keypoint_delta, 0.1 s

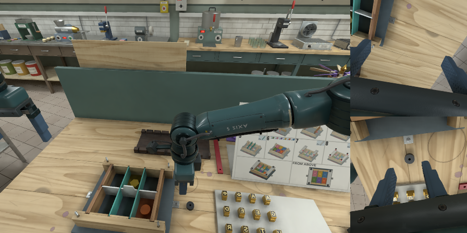R 22 458 294, 0 100 0, 0 0 100, 41. L -371 278 304, 0 100 1, -100 0 0, 110. Base. Head 0 36. Camera 594, 0 59 81, 100 0 0

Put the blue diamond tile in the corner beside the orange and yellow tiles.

R500500500500500500500500500 L500500500 B507466514
